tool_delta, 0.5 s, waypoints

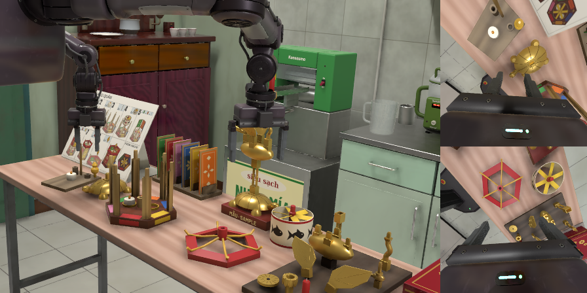R 102 363 1263, 0 100 0, 96 0 29, 110. L -394 482 1689, 0 100 0, 100 0 8, 46. Base. Camera 1392, 1 26 96, 100 -4 0

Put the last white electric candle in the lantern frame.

R500500500 L584432559500500553500
